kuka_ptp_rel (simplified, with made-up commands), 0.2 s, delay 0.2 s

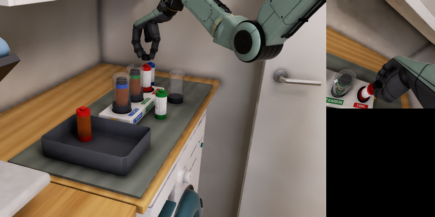R joints 17 31 83 14 -80 -21, 744 -128 184, -1 1 -100, 99 11 -1, 23, tips 19 33 149, 31 75 150, 8 75 149, -14 51 67. Torso joints 825. Camera -35 692 474, 59 -70 -41, -75 -66 4

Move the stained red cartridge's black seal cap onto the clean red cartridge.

PTP_REL {A1 -0.14, A2 -0.24, A3 0.28, A4 -0.27, A5 0.23, A6 -0.06}
GRIP(8.4)
